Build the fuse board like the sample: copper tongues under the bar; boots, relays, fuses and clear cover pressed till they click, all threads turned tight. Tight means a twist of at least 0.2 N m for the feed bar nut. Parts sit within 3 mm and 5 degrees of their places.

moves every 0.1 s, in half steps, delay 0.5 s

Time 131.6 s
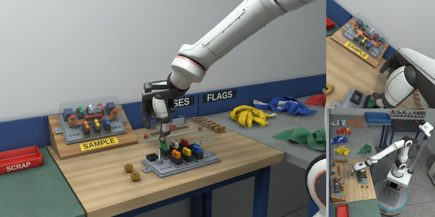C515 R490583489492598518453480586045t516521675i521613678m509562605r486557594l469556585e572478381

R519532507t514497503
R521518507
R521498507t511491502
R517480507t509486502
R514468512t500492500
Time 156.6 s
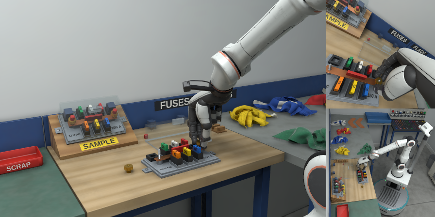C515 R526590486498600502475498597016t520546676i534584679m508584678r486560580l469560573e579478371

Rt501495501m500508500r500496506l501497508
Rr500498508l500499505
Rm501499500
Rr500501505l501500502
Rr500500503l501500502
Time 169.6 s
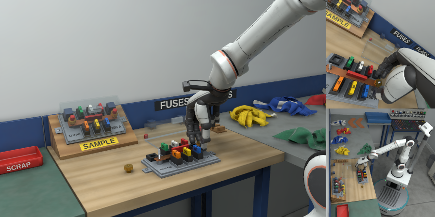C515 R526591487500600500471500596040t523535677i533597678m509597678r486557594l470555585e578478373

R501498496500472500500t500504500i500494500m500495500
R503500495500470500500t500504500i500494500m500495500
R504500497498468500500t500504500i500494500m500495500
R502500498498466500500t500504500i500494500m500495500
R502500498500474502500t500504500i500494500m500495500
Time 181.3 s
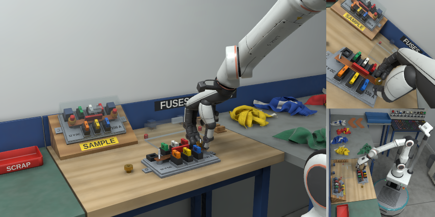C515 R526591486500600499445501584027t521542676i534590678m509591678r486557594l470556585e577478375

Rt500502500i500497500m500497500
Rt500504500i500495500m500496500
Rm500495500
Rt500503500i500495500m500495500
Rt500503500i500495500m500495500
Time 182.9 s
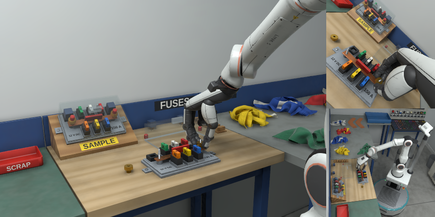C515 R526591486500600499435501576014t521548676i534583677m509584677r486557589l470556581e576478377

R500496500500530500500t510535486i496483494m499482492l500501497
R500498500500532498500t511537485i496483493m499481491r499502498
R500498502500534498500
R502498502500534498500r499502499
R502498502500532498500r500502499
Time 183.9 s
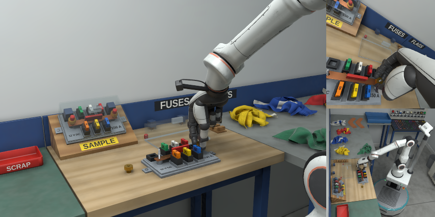C515 R526591486500600499491501600012t519549676i535580677m510585678r485560580l469559572e578478374

Rt505518495i498493498m500490496
R502498502t499500500i499500500m501500500
R500498500498498500500t499499500i500501500m501501500
R500498500498490500500t499499500i500502500m500502500
R502500500500478500500t500499499i500502499m500502499
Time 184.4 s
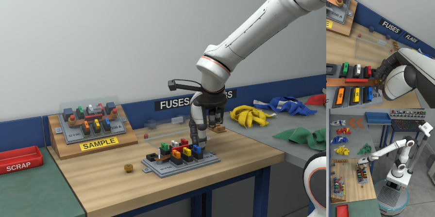C515 R526591486500600500498500600012t519549676i535580677m509585678r486561579l469559572e577478374

R504500497500470500500t500498500i500503500m500503500
R502500498500466500500t501496500i500507500m500504500r500499502l500499502
R502498500500468500500t502497501i499508501r500497509l501497508
R502498500500470502500t503498500i499506501r500498506l501498506
R502498500500470502500t502500500i499502501r500499504
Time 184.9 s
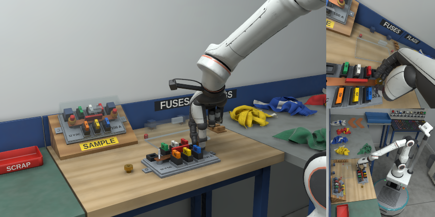C515 R526591486500600499494501600017t518546676i535582677m509587678r486561579l469559572e578478374

R502500500500470502500r500498505l501498504
R500500500498470502500r500497505
R500498500498470502500r500498504l501499504
R500498500500476502500r500500503
Rl500501502
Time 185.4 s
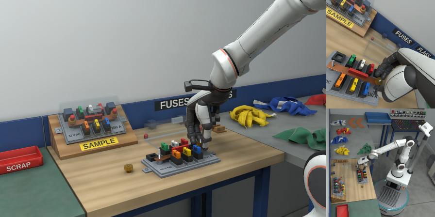C515 R526591486501600499465501594028t520542676i534591678m509591678r486558586l469556578e578478373

R500500498500498500500r500501502
hold
hold
Rt501504500i500494500m500495500
hold
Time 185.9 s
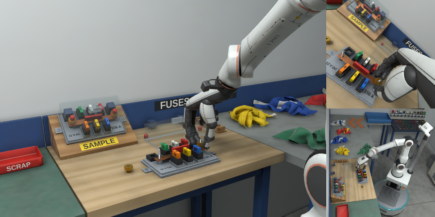C515 R526591486500600499441501581027t521542676i534591678m509591678r486556592l470555583e577478375

Ri500494499m500495500
Rt500503500i500494499m500495500
Rt500499500i500494500m500495500
Rt501512496i499494498m499494497r500500498l500500499
Rt503528490i497488495m499488493r500500496l501500496
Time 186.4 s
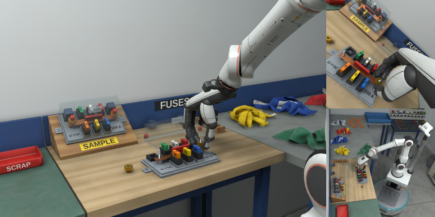C515 R526591486500600499440501580023t521544676i534588678m509589678r486557594l470555584e577478376

Rt504539484i496483492m498483491r500500496l501501496
R502498500500508500500r500500496l501501496
R500498500500520500500i496482493m499482492r500500496l501501496
R500498500500528500500r500500496
R500498500500532500500t506536485r500501496l500501497
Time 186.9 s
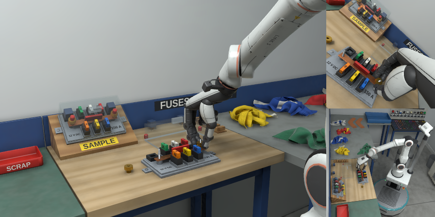C515 R526591486500600499440501580015t521547676i534583678m509584677r486557592l470555583e577478376

R500498500500530498500i497482493r500501496l500501497
R500498500500530498500
R500498500500532500500t509536485m500481491r499501497l500501497
R500498502502532500500
R500498502500536498500t511536485r499502498l500501498
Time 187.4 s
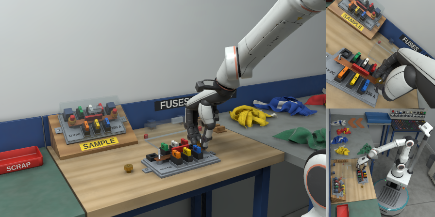C515 R526591486499600499454501589013t519549675i533582677m508585678r486557586l470557577e577478374

R500498500500540498500
R502498502500540498500t513536485r500502498l500501499
R502496502500536498500
R504498501500526498500t512537485i496485494m498479490r500502499
hold
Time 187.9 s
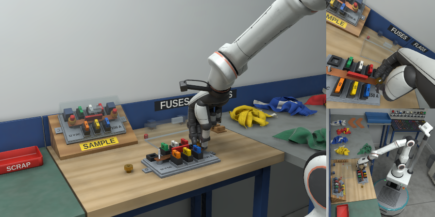C515 R526591486499600499481501598012t516549675i535581677m510585678r486558581l469558573e578478373

hold
Rt513535486i496487495m498479490
R504498501t506517495i498494498m499490496
R502498500t499500500i500500499m500499500
R502498500500494500500t500499500i500501500m500501500
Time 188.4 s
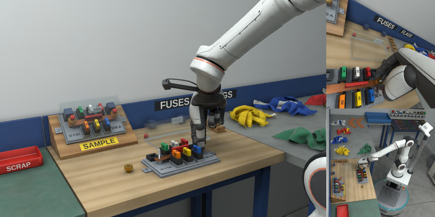C515 R525591486500600499510501599012t517549675i534579677m510586678r486561580l469560572e577478376

R504498499500484500500t500499500i500502500m500501500
R504500497498474500500t501499499i500502500m500502499
R502500498498466500500t500498500i500503500m500503500
R502500500500462502500t502496500i499507500m500505499r500500504l500499502
R504500499500462502500t503496501i499509501m499502500r500499506l501497507
R504498499500468502500t503498501i499506501r500498505l501498505
R502498500500470502500t502500501r500497508l501498507
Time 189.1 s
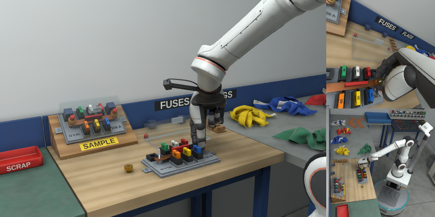C515 R526591486500600499505501600017t517545676i535581677m510587679r486561580l469560572e577478375

R500500500500470502500l501499506
R500500500500472502500t501501500r500498506l501499506
R502498500500472500500r500500503l500500503
R502498500500468500500r500500502l500500501
R502500500498466502500
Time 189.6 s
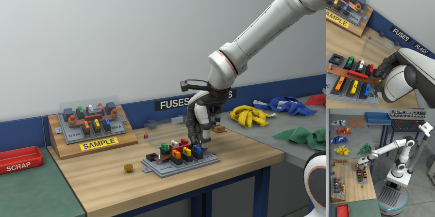C515 R526591486500600499469501595028t520541676i534591678m509591678r486559585l469557578e578478373

R502500500498466502500r500500501
R500500500500474502500
R500500498500488502500
R500500498
hold
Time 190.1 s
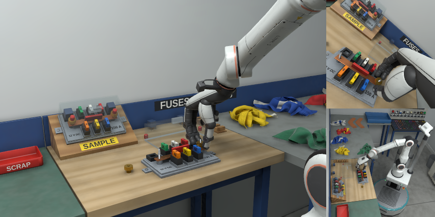C515 R526591486501600499446501584027t521542677i534591678m509591678r486557593l469556584e577478375

hold
Rt500505500i500495500m500495500
hold
Ri500495500m500495500
Rt500499500i500495500m500495500
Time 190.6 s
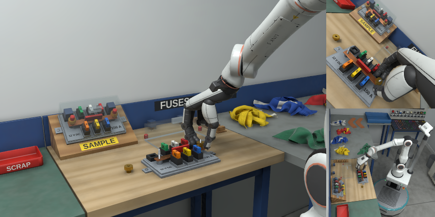C515 R526591486500600499431500572027t521543677i534591678m509591678r486557594l469556584e576478378

Ri500495500m500499500
Rt500502499i500499499m500499499
Rt502517495i498494497m499492496r500500498l501500498
Rt503530490i497487495m499486494r500500496l501501496
Rm499486494r500500496
Rr500500496l501501496
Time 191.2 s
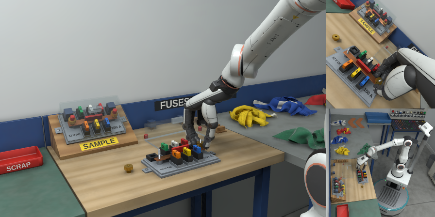C515 R526591486499600499431500573019t521545677i534585678m509586679r486557594l469556584e576478378

R500498500500506498500r500500496l501501497
R500498500500520498500r500500496l500501497
R500498500500530500500r500501496l500501497
R500498500500532500500t503528490i497487495m499486494r499501496l500501497
R500498500502530500500t504526491i497488496m499487494r499501496l500501497
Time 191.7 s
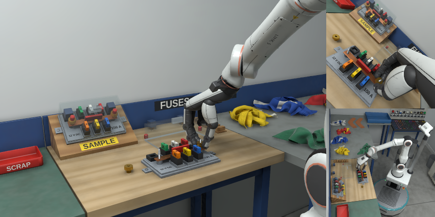C515 R526591486499600499431500573014t522548676i534583678m509584678r486557590l470557581e576478378

R500498500502530498500r499501496l500501497
R502498502500530498500t507526491i498489496l500501497
R502498502500532500500m500486494r500502498
R502498500500532500500t509530489i497487495m500485493r500502499
R500498500500532498500t509528490m500487494r500502499
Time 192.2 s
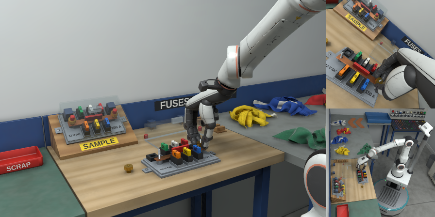C515 R526591486499600498449501586013t518548676i534582677m508585678r486558583l470559575e577478375

R500498500500534498500t510534487i496484494m500485493
R500498500500534498500t512537485i496482493m500483492
R502498500502532500500t513537484i496482492
R502496502502520500500t515537484
R500496500
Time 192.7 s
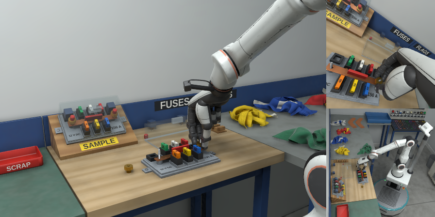C515 R526591486499600499475501597012t517549676i534582678m508583677r486560580l469560572e578478373

hold
hold
R496498501t512528490i496485494m498487494
R494498501t504510497i499495498m499496498
Rt500499500i500501500m500501500
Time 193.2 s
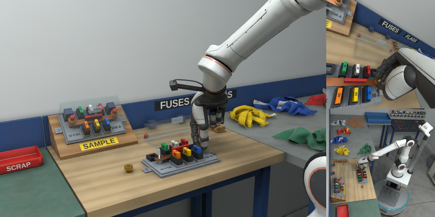C515 R526591486499600500498500600012t514550675i534583677m510583677r486561579l469560572e578478374

Rt500499500m501502500
R496490499t501499500i500502500m501502500
R496476499t501499500i500503500m501502500
R493456497498498500500t503496500i500506500m500505500r500499502l500499502
R485442492498492498500t505493500i500507500m500508500r500496505
R461438480500474498500i500506500m499507500r500497509l501497507
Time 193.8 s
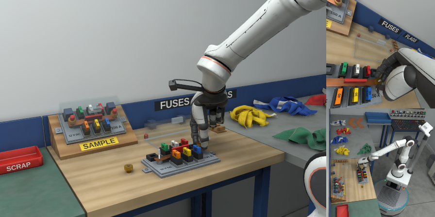C515 R526591486500600500499500600015t513547676i534584677m509584677r486561579l469560572e577478374

R434448467498458498500t504496501r500499506l502496506
R413472459498446498500i499501501r500500504l501498507
R402496456496438499500t502500501r500500503l501499506
R398510453496436499500r500500503l500501504
R400514454496436501500r500500503l500500503
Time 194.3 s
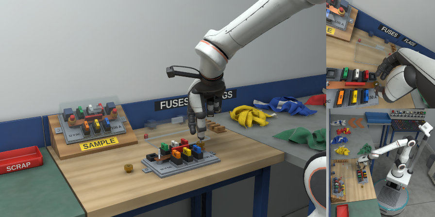C515 R523581485500600499494501600029t517541676i534591677m510592677r486558583l468559574e579478371

R402518454494436501500r500500503
R402520454494438501500r500500503
R411530459494444503500l501500500
R422542463492452503500
R444554474494466503500
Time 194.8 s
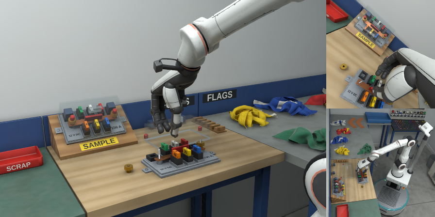C515 R496577472505600498438504579033t521539677i533593678m509594677r486557591l469556584e578478374

R467560485496480503500
R489548492497492505500
R500530498499498504500
R502514500
hold
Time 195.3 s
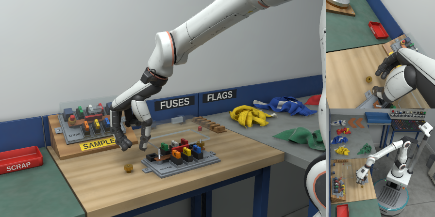C515 R474587463508600497409509540033t521539677i533593678m509594677r486557594l470556585e566480386

R502500498
hold
R502500500
hold
R502506500t500506500i500494500m500496501
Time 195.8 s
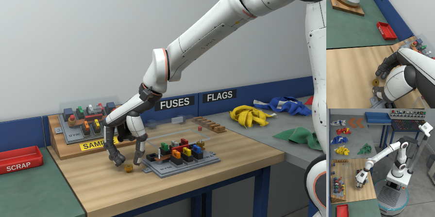C515 R472594462507600497407508536033t521539677i533593678m509594677r486557594l470556585e563481390

R502516500
R502522500t500506500i500493500m500496501
R502518498t500505500i500493500m500494500
R502510498t500502500i500493500m500494500
R500504500t500500499i500499499m500494499
Rt501504499i500497499m500499499
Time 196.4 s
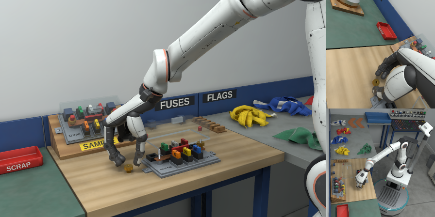C515 R472595462506600497407507537031t521540677i533592679m509593678r486557594l470556585e563481390

Rt501511497i499496498m500498498r500500498l500500498
Rt501513497i499495499r500500496l501500496
Rt501511497m500496498r500500496
Ri499495499r500500496l501501496
Ri499494498r500500496l501501496
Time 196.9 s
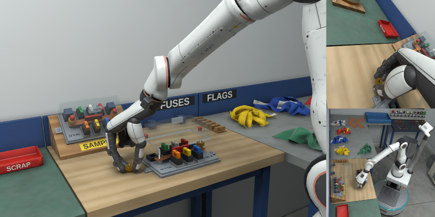C515 R472599462507600497407507537018t521545677i534583679m509585678r486557594l470556585e562481391

Rr500500496
Rr500501496l500501497
R502494500r499501496l500500497
R502482500r499501496l500501497
R512466502m500495498r499501496l500501497
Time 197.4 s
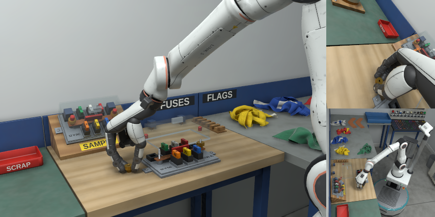C515 R472599462506600497407507537016t521548676i534583679m509586678r486557589l470556580e562481391

R529450508t501510497
R551438515500502500500i499494498r500502498l500501498
R570432520t502512497m499494498
R578438523t502513497i498493498r500502499l500501499
R576454521500502498500r499502499
